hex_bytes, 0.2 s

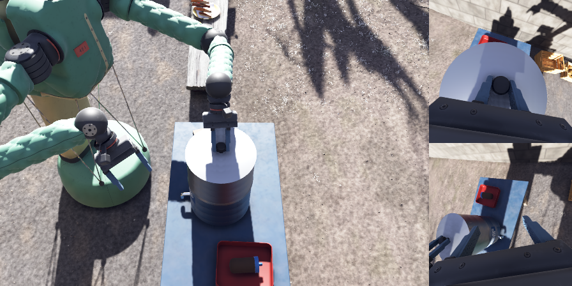R -242 1043 668, 47 83 -30, -83 30 -47, 90. L 20 1111 826, 4 79 -62, -100 0 -6, 33. Base. Camera 2144, 0 80 61, 100 0 0

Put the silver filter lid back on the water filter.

8008008008008008002E08007FD8047FA7FD7F97D2800800800
